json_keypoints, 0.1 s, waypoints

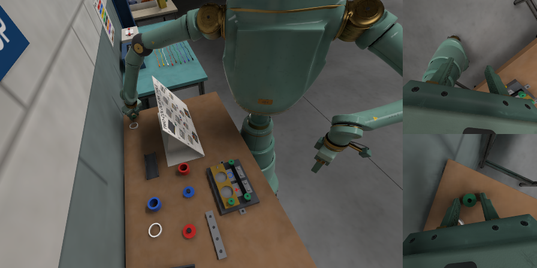R 88 -757 20, -14 -31 -94, -92 40 0, 41. L 337 225 142, -1 0 -100, 84 -54 0, 66. Base. Camera 802 -66 806, -61 -23 -76, -24 97 -10
{"right": {"points": [104.8, -719.7, 132.6, 116.4, -768.8, 19.5, 60.4, -744.3, 19.7]}, "left": {"points": [337.9, 224.7, 262.3, 373.4, 201.6, 142.2, 301.2, 247.7, 142.5]}, "base": [0.0, 0.0, 0.000]}

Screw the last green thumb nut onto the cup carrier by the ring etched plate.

{"right": {"points": [104.3, -720.1, 133.0, 115.9, -769.2, 19.9, 59.9, -744.8, 20.1]}, "left": {"points": [337.4, 224.7, 262.0, 372.9, 201.5, 141.8, 300.7, 247.6, 142.2]}, "base": [0.1, 0.2, 0.000]}
